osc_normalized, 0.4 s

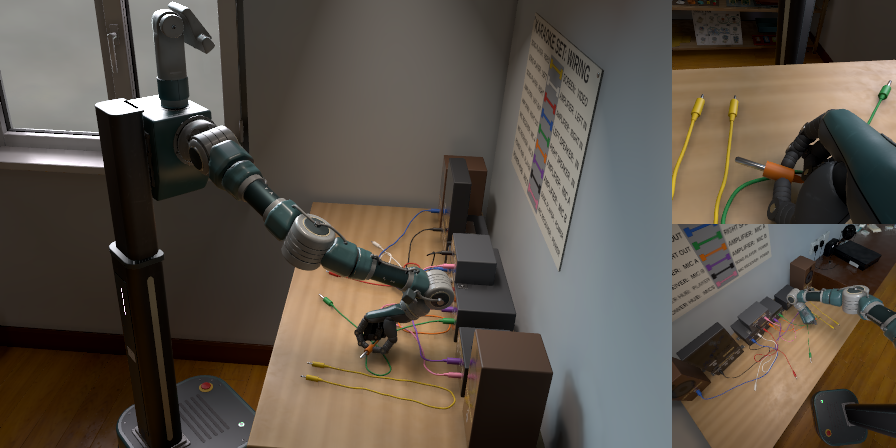R 198 -594 799, -48 -12 -87, -24 97 0, 2, tips 17 34 106, 19 57 108, 7 45 62, -10 42 56, -22 42 51. Base. Camera -663 -1443 1767, 58 67 -46, 76 -65 2

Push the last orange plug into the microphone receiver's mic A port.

[0.027, -0.010, 0.247, 0.000, 0.000, -0.602, 1.00, 0.000, 0.000, 0.000, 0.000, 0.000, 0.000, 0.000, 0.000, 0.000, 0.000, 0.000, 0.000, 0.000, 0.000, 0.000, 0.000, 0.000, 0.000]
